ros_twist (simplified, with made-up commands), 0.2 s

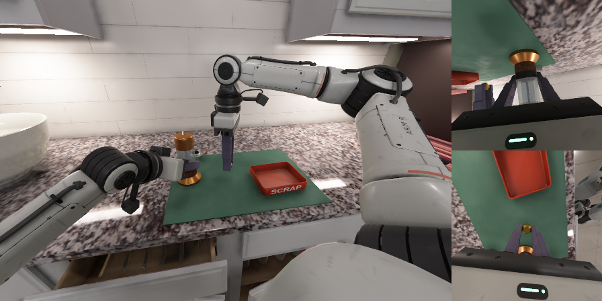R 418 -370 74, 0 0 -100, -54 84 0, 25. L 521 -290 66, 39 -77 -50, 89 45 0, 52. Base. Head -46 29. Camera 133 -65 350, 61 -63 -48, -72 -70 0

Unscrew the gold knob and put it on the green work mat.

right_twist: {linear: {x: -0.029, y: -0.022, z: -0.136}, angular: {x: -0.01, y: -0.01, z: -1.07}}
right_gripper: {position: 0.000}
left_twist: {linear: {x: 0.000, y: 0.000, z: 0.000}, angular: {x: 0.00, y: 0.00, z: 0.00}}
left_gripper: {position: 0.040}
cmd_vel: {linear: {x: 0.000, y: 0.000}, angular: {z: 0.00}}
head: {pan: 0.00, tilt: 0.00}
